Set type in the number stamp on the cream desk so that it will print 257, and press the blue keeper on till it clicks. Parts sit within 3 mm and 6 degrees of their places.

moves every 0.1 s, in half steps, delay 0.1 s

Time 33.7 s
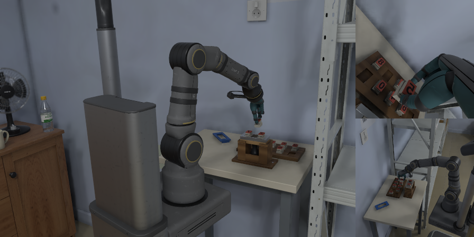C516 R573598567512599501553493584012t513521604i513554605m506537553e503528492

R461500417498498490500
R474512438499498494500
R485512465499500496500
hold
hold
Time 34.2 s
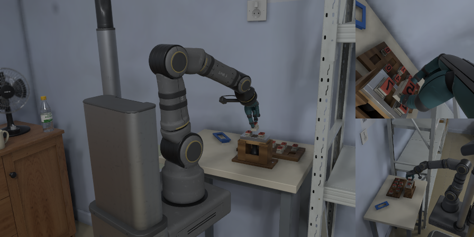C516 R568599555517599500552491585012t513521604i513554605m506537553e493529483

hold
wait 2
R506510500498500500500
R509518502499502502500
R509524502
R507522502499502502500
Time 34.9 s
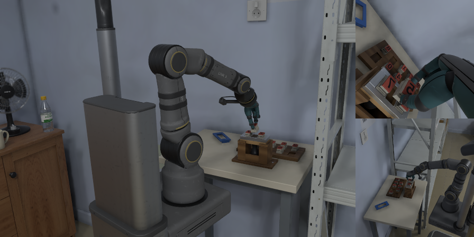C516 R568601555516599499553492584012t513521604i513554605m506537553e494529484

R502520501
R500516502
R496510499
R493506498
R495504497499500504500
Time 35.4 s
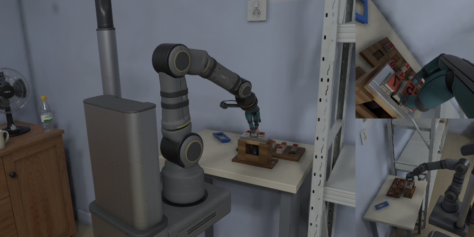C516 R568604556516599499554493584012t513521604i513554605m506537553e495528485

R500504500500500510500
R506508500499500519500
R511512501499500523500
R513516501499500523500
R511516501500500518500
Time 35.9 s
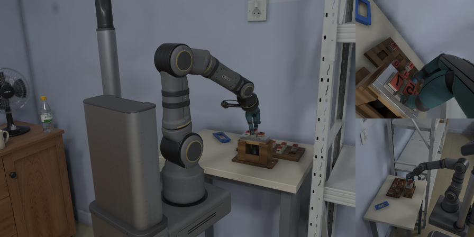C516 R568606555506600498554498584012t513521604i513555605m506537553e499528487

R508510500499500513500
R504506499500500506500
hold
hold
R502500501
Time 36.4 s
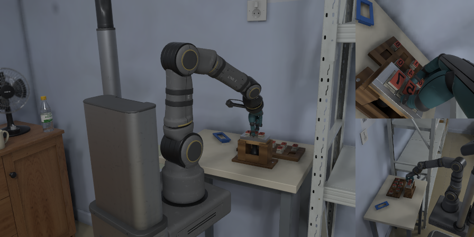C516 R569607555499600498554502584012t513521604i513555605m506537553e501528489

hold
Rt501507498i501494498
Rt500501500i500500501
Rt500499500i500501500
Rt500498500i500501500
Rt500498500i500502499
Rt500498500i500503500
Rt500495500i500507500m500499503
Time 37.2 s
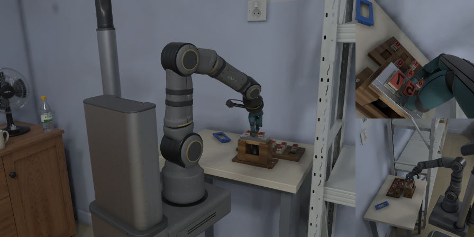C516 R569607556499600498554502584016t512518605i513557605m506537553e501528489

Rt500496500m500500505
Rm500500505
Rm500500505
Rm500500504
hold
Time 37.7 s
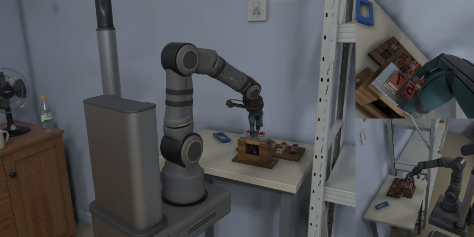C516 R569607556499600498554502584023t512514604i513564605m506537560e501528489

R500490500
R500472502
R493456522500508500500t501497500i500504500m500500501
R482452558500518500500
R468464595500530500500t500495500i500505500
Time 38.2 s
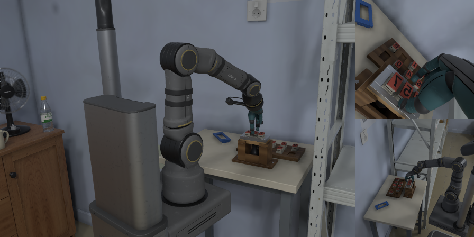C516 R569603557499600498556502583025t513513605i513565605m506537562e500528489

R460482619500538500500t500496500i500504500
R454502629502542500500t500496500i500504500
R454518631504544499500t500496500i500504500
R454530631504544499500t500496500i500504500
R456536628504542499500t500496500
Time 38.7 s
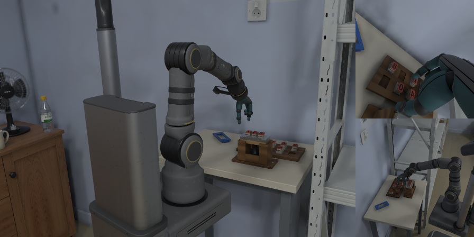C516 R560602580499600498575502566034t513507605i513572605m506537562e507529499

R459540624503540497500t500496500i500503500
R461544615503538497500
R463548606501536498500t500498500i500502500
R465554599502534500500
R468556595502532500500t500498500i500502500
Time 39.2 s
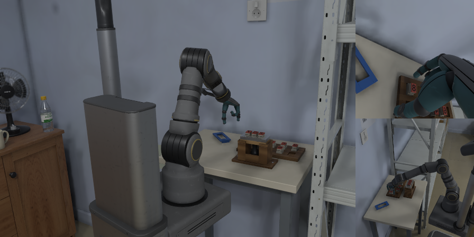C516 R552610604499600499590501544041t513503605i513575605m506537562e514538521

R469558590502530500500
R473552581501526498500
R477544565501522498500i500501500
R484530545501516498500
hold
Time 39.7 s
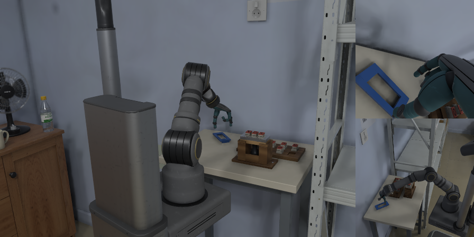C516 R546621621500600499597500525043t513501605i513577605m506537562e513552538

R496506509
hold
hold
hold
R504512499500500502500
R504526499
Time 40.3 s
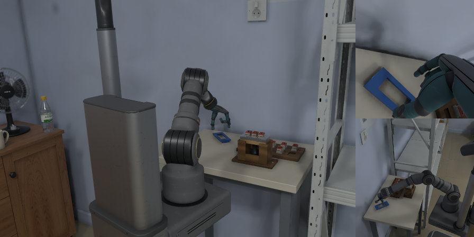C516 R545623623500600500597500523043t513501605i513577605m506537562e513554539

R503540497
R501546498
R501546498
R502542500
R504528499
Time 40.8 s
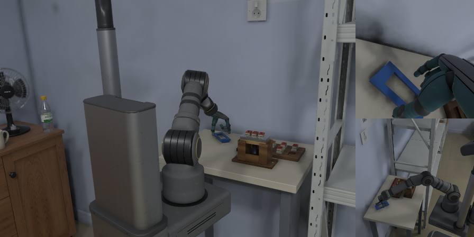C516 R545631623500600500597500523043t513501605i513577605m506537562e513556541

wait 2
R501500498t500502500i500498500
Rt500504500i500496500
Rt500504500i500496500
Rt500504500i500496500
Rt500504500i500496500
Ri500496500
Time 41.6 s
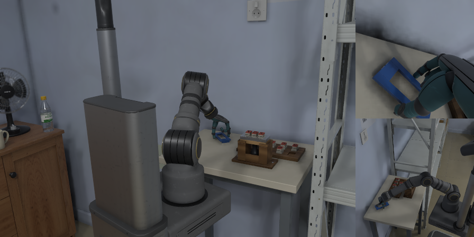C516 R545633623500600500597500523034t513507605i513571605m506537562e513557542

Rt500503500i500496500
Rt500503500i500495500
Rt500504500i500495500
Rt500502500i500497500
Rt501510499i501491499m500500498
Rt501517498i501484497m500500497
Rt502519498i502481497
Rt501521497i502480496m500500497
Ri502480496m500500497
hold
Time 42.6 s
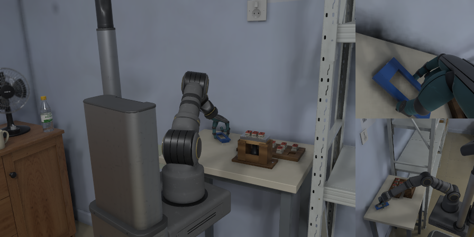C516 R545633623500600500597500523029t513510605i513567605m506537559e513557542

Rm500500497
hold
hold
R501480498m500500498
R504460493500498500500
R511434470500490500500
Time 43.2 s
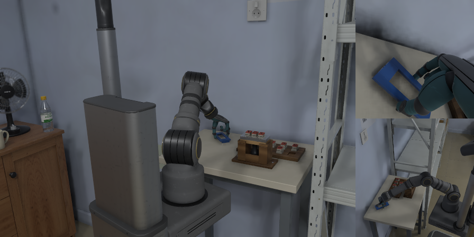C516 R545632623500600500597500523029t512510605i513567605m506537555e513556541

R521420443500482498500m500501498
R529412417501472498500
R535412399501468496500
R536416390499466496500
R539422385499464496500
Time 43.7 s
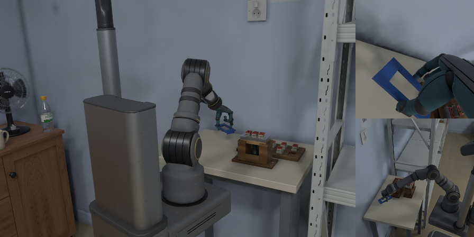C516 R550616610502600501593498537030t512510605i513567605m506538552e513539523

R541432383499462496500
R542440378499460496500
R543448374499460496500
R542452372500460494500
R545460373500460494500
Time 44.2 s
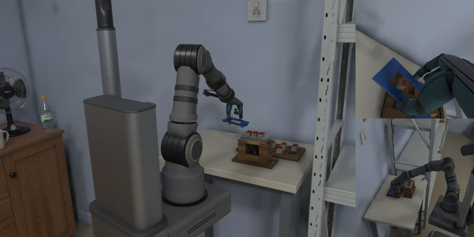C516 R558604586504600501579496561030t512510605i513567605m506538552e505529498

R543468376500460494500
R543486382501460496500
R538502389501462496500
R531512410501468498500
R524514432501476498500
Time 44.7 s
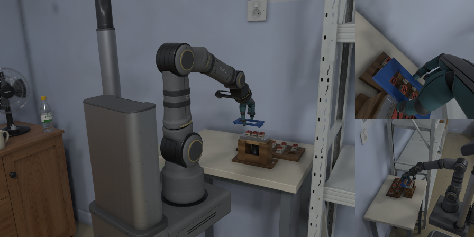C516 R566600562507600504560492580030t512510605i513567605m506538552e497528484

R515510459
R510506481500492498500
hold
hold
R502500500498500500500
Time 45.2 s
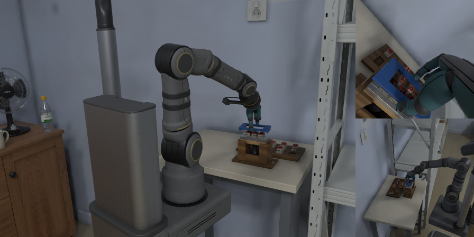C516 R568601555508600506553491584030t512510605i513567605m506538552e498529481

hold
hold
hold
R499510502
R497518503500500498500
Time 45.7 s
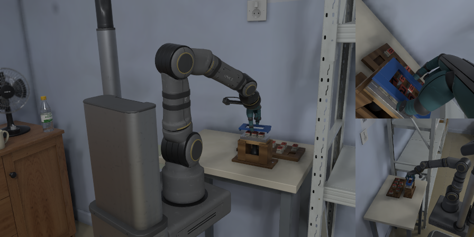C516 R568601555508600505553492584030t512510605i513567605m506538552e498529482

R494524501
R498520500
R504514501
R511508503499500502500
R511506503497500505500
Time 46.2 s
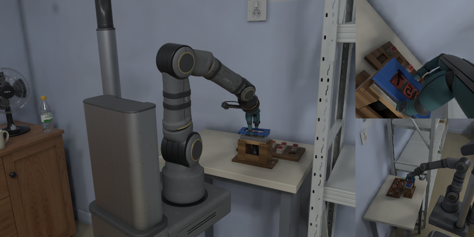C516 R568605555508600505553492584030t512510605i513567605m506538552e499528483

R509508502494500510500
R504512501493500512500
R502512501491500515500
R502514501
R502512501
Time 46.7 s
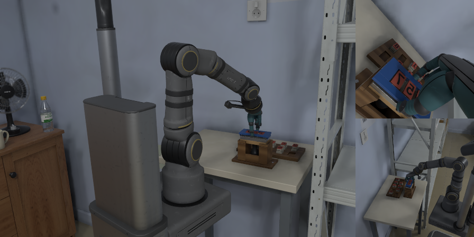C516 R569607556501600500553500585030t512510605i513567605m506538552e502528487

R502510500
hold
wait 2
Rt501516498i501485498
Rt500505500i500495500
Rt500499500i500501500
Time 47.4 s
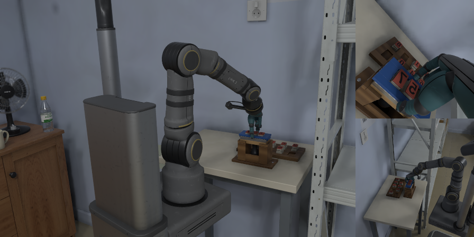C516 R569608555500600499553500585031t512509605i512568605m506538552e502528488

Rt500499500i500501500
Rt500498500i500501500
Rt500498500i500502500
Rt500495500i500505500m500500502
Rt500496500m500499505
Rt500498500
Rm500500505
R500498502m500500505
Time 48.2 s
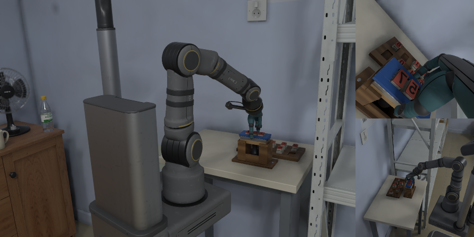C516 R569609555500600499553500585039t512504605i512574605m506537557e502528488

R500486500
R502476500t500502500i500498500m500499503
R501476498t500507500i500492500
Rt500511500i500488500
Rt500510500i500489500
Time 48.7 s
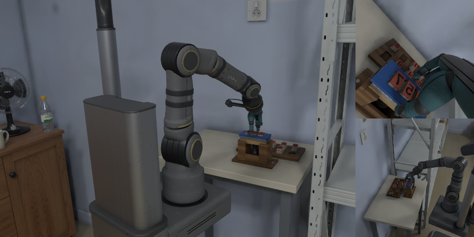C516 R569606555500600499553500585032t512508605i512569605m506536562e501528486

Rt500508500i500495500
Rt501500500i501497500
Rt501507499i501490498m500500499
Rt500502500i500499500m499500500
Rt500507499i500494499
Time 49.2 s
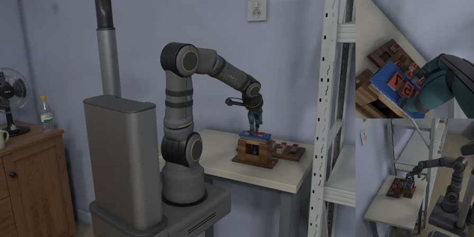C516 R569605555500600499553500585016t513518604i513557605m506536562e501528486

R502504501t500499500i500504501
R502508501t500499500
R502512500
R500514500
R500516500
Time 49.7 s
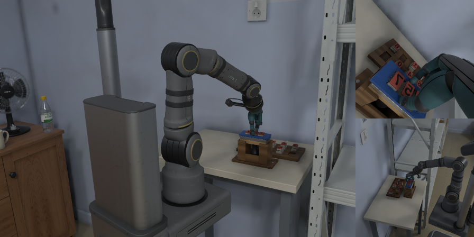C516 R569606555500600500553500585017t513518604i513559605m505536562e501528487

R500520500i499502500
R500522500500500502500
R500524500
R502526500
R500526500i499503501
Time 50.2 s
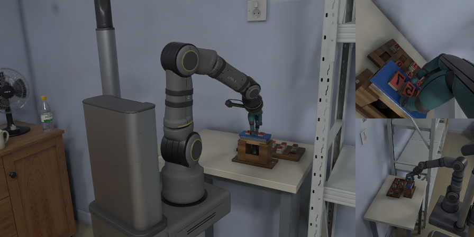C516 R569606555500600501553499585017t512518604i513559605m505536562e502528487

R500528500498500500500
hold
hold
Ri499504500
Rt501500501
Ri499505501
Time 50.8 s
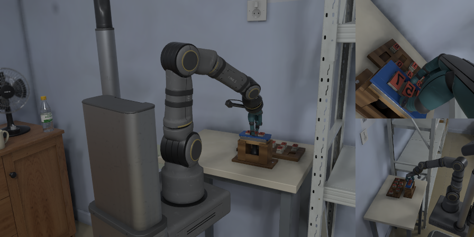C516 R569607555500600501554499584017t512518604i513560605m505536562e502528487

Ri500502501
Rt501507499i501494499m500500499
R500520500t501513497i501488497m501500497
R500506500t501514497i501487497
R500486500500500500500t501512498i501490498
R500462500503500497500t500504500i500498500m500500501
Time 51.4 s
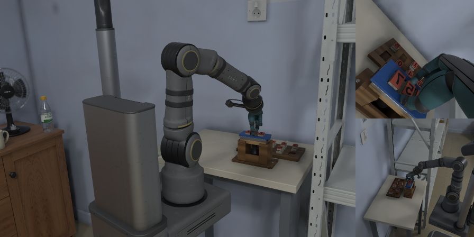C516 R569607555500600500553500585012t513522603i513556604m506536559e502528487

R500432498508500492500t500494501i500508501
R500406498515500484500t499486501i499514501m500500502
R499392496521500478500t499491501i499509501m500500502
R497384497526500473500t500491500i500508500
R497380497528500470500t500498500i500502500
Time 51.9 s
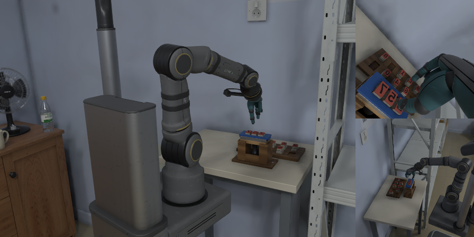C516 R569589555510599510553486584026t512513605i512566605m506536562e494529477

R497380497530500470500t500493500i500507500
R497390497526500473500t500497500i500502500
R499410496523500478500t500492500i500507500
R500440498515500484500t500490500i500510500
R502468500
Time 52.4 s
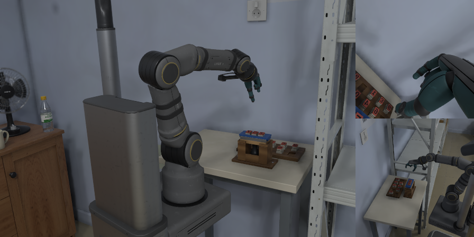C516 R568568555528592527548462579040t512504605i512575605m506536562e487533468

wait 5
R502502501
hold
R503502503
hold
hold
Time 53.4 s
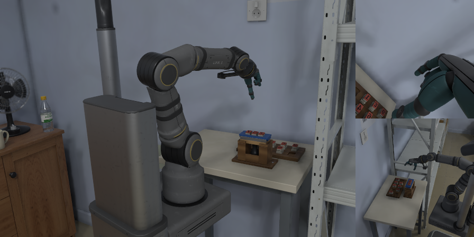C516 R569567555529591528547461579048t512498605i512581605m506536562e487533468

hold
R502500500
hold
hold
hold
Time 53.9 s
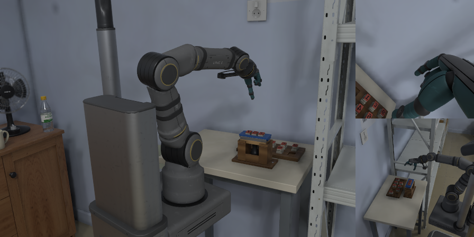C516 R569567555529591528547461579048t512498605i512581605m506536562e487533468

hold
hold
hold
hold
hold
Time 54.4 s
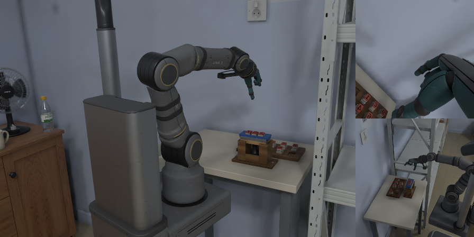C516 R569567555529591528547461579048t512498605i512581605m506536562e487533468

done
